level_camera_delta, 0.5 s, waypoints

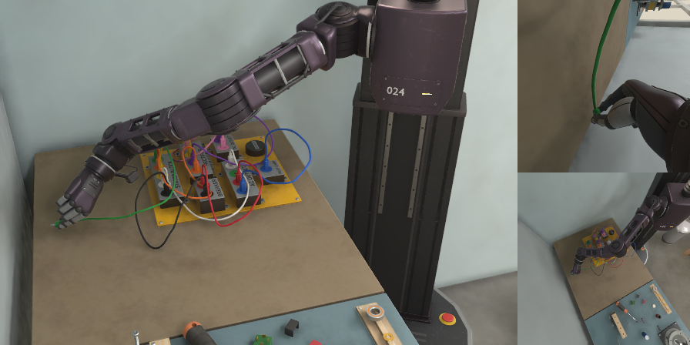R -411 802 1056, -77 64 -4, 9 5 -99, 1, tips 16 30 106, 16 49 107, 5 37 53, -9 36 47, -19 35 43. Base. Camera 829, -1 55 84, 100 1 0

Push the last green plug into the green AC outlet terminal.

R499517500500499503499t498512496i499486495m500500501r500500501l500500501 B500500500
